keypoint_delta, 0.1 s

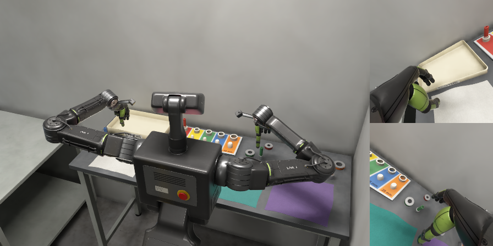R 297 1007 1304, 0 100 0, 36 0 93, 96, tips 15 -12 123, 21 106 124, 4 106 125, -13 107 122, -28 104 102. L -355 1031 1520, 0 100 -1, -14 -1 -99, 41, tips 15 -19 124, 23 -75 125, 6 -75 125, -10 -40 66, -22 -40 60. Base. Camera 1172, -3 57 82, 100 5 0

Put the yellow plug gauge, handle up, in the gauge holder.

R500500500500499500500499500 L454499488503500499499500500t500500500i500500500m500500500r500500500l500500500 B500500500
